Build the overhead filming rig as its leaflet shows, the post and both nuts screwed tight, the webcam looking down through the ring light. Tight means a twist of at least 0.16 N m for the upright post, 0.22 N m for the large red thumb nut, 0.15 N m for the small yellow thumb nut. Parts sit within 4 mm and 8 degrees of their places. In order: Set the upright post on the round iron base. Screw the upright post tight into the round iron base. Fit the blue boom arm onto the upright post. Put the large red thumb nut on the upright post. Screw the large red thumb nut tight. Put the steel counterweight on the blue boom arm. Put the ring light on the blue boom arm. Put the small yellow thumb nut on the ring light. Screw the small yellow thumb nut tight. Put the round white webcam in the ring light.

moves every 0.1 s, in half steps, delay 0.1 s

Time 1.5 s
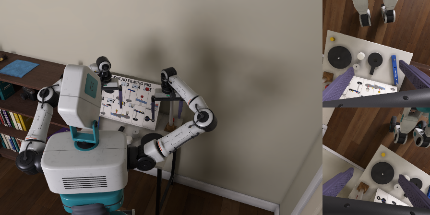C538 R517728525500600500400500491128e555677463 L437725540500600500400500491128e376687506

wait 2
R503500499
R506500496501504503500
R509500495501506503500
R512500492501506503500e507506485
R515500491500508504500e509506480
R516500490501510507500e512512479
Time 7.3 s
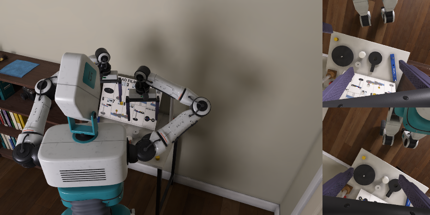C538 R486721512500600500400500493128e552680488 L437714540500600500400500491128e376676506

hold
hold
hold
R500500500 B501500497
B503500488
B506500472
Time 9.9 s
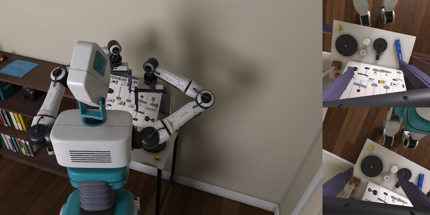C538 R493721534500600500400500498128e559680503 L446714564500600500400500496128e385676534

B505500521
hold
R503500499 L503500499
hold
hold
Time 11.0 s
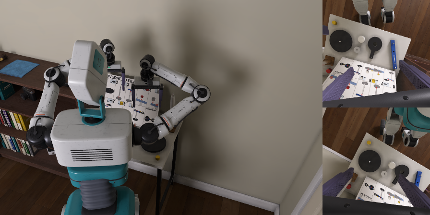C538 R491720541500600500400500497128e555681514 L436714566500600500401500488128e377675532

R551486558500534500500e507500490 L408498515500478500500e420466473
R557484563500536500460e504486482 L399496516500476500500e419466466
R559482564501536498460e501478483 L399496516500474500500e425480471
R563486566501538498471e497478488 L399496516498474499500e431496478
R564496568501538498500e495488496 L399498516498476499500
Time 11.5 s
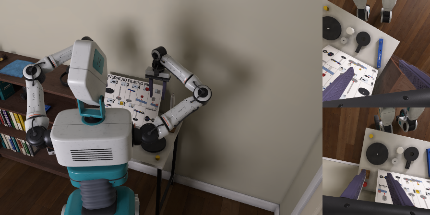C538 R506716557499600499404500530051e557679511 L410713570500600501406500466128e356667526

R564506573503536499500e495498506 L398496517499476502500
R564512573503536497500 L398494517499476502500e450492469
R564520573501536498500 L398494517500474500500e455492469
R558526570501534498500 L399496516500474500500e457502474
R542530554503526497500 L398498517499474502500
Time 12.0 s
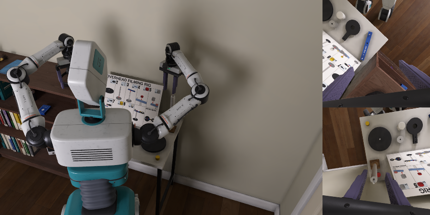C538 R522718574499600499419500558051e555678513 L385712575501600500415501447128e340668518

R525528531503516499500 L398498517499474502500
R511516514 L400496516501474503500
L405496516501474503500
R499500502 L424496514500478500500
R502500501501500498500 L445498510500486500500
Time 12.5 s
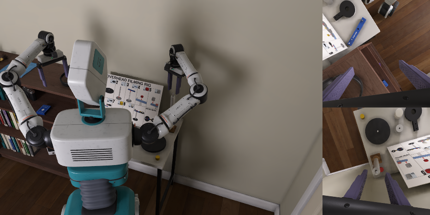C538 R528724582499600500427500568051e554680515 L355711580500600500433500426128e331670514

R502500501 L473498506501494503500
L493498501501498503500
hold
hold
R497522501
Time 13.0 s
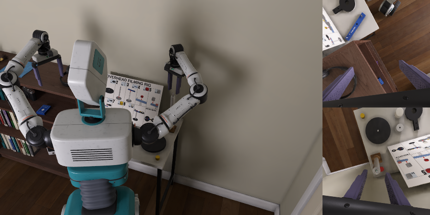C538 R528724582500600500427500569051e554680515 L350711581500600500436500423128e330671513

R498546499
R500562500
R500566500
R498562499
R498552499
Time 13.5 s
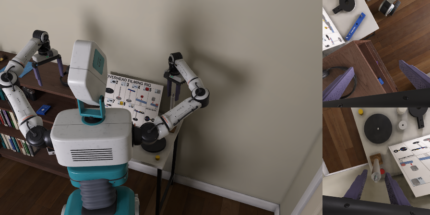C538 R528736582500600500427500568051e556685515 L350711581500600500436500423128e330671513

R500540500
R500530500
R500516500
hold
hold
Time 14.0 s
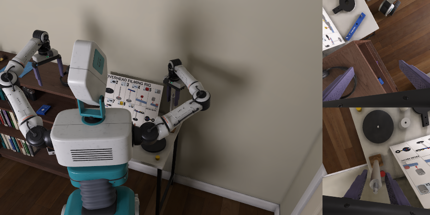C538 R528746582500600500427500568051e558689514 L350711581500600500436500423128e330671513

R500500500500500500460
R500500500500500500460
R500500500500500500460
hold
R500500500500500500460
R500500500500500500474
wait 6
R500478500e496486498
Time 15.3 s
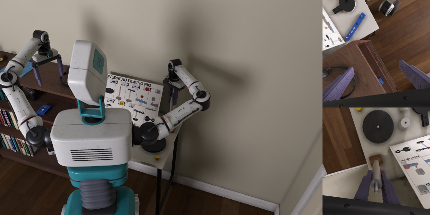C538 R528746582500600500427500568026e558689514 L350711581500600500436500423128e330671513

R500454500e492476499
R500434500
R498428499
R496434498502498501500 L500500500
R493446492502492501500
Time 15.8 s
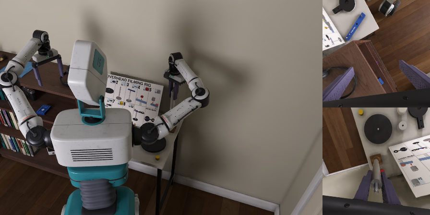C538 R528736582500600500427500568026e556684515 L350711581500600500436500423128e330671513

R480454480500482500500
R470460469500472500500
R462470457500462500500
R459480449500456500500
R458492448500454500500
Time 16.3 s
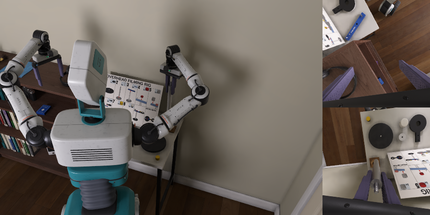C538 R522722575500600500414500552026e556681513 L350711581500600500436500423128e330671514

R455500449500454500500e508498486
R458506452497454501500e508500488
R465512456497454501500e508508493
R470516460500452500500e508510493
R473518462500452500500e508508493
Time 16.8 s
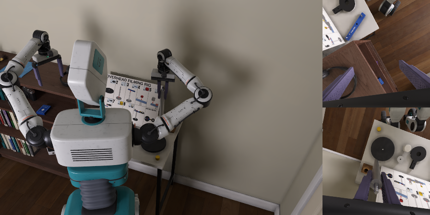C538 R511723562500600500400500509026e558682510 L350711581500600500436500423128e330671514

R475518462498452499500e510510492
R477522463498452499500e507510494
R476524465499454502500e507512494
R478524466499456502500e506512496
R483524470500462500500e506510496
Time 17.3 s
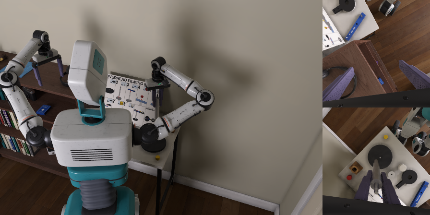C538 R504729553500600500405500468026e561685508 L350711581500600500436500423128e330671514

R488526479500472500500e505512498
R494528489498484499500e504510500
R497528497e504510500
R498516499e503506499
R501504498500500500500e501500498
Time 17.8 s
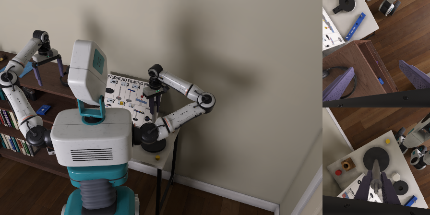C538 R501737547500600500417500444026e562688507 L350711581500600500436500423128e330671513

R500496500
hold
hold
R500500500
R498504499
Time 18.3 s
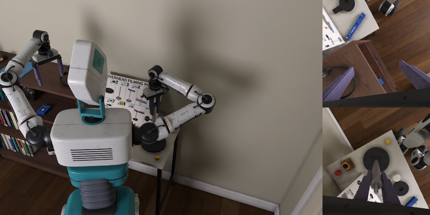C538 R501739547500600500417500444026e562688507 L350711581500600500436500423128e330671513

R498504499
R500504500
R500504500
R500504500
R500504500
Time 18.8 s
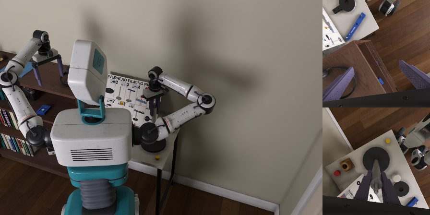C538 R501741547500600500417500444026e562689507 L350711581500600500436500423128e330671513

R500504500
R500506500
R500506500
hold
hold
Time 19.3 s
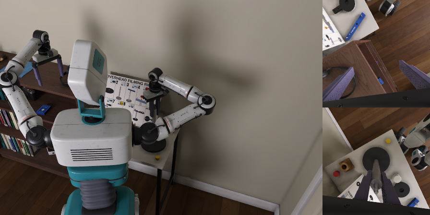C538 R501742547500600500417500444026e563689507 L350711581500600500436500423128e330671513

hold
R500500500500544500500
R500500500500588500500
R500500500500604500500e500492496
R500500500500604500500
R500500500500604500500
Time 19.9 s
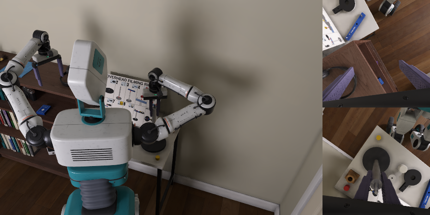C538 R501742547500600500400500493026e563689506 L350711581500600500436500423128e330671513

R500500500500604500500e500492496
R500500500500604500500
R500500500500604500500
R500500500500604500500e500492496
R500500500500604500500
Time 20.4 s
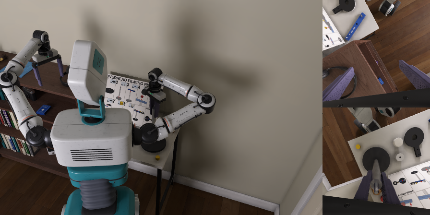C538 R501742547500600500440500580026e562687506 L350711581500600500436500423128e330671513

R500500500500604500500
R500498500500604500500e501490494
R500498500500604500500
R500498500500604500500
R501498498500604500500e501490494
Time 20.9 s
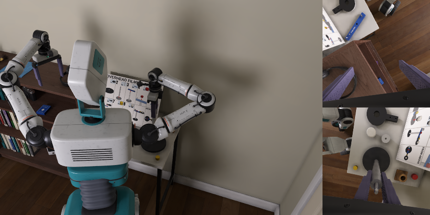C538 R501742547500600500535500594026e562685505 L350711581500600500436500423128e330671514

R501498498500606500500
R501498498500604500500
R501498498500604500500e498490495
R501498498500604500500
R499498497500604500500
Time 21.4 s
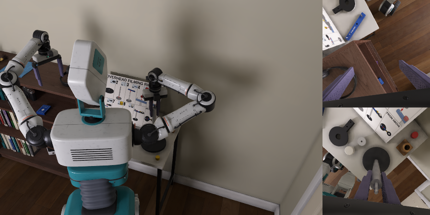C538 R501743547500600500598500521026e562682504 L350711581500600500436500423128e330671513

R499498497500604500500
R498498499500604500500
R498498499500604500500
R499498497500604500500
R498498499500604500500e502506501
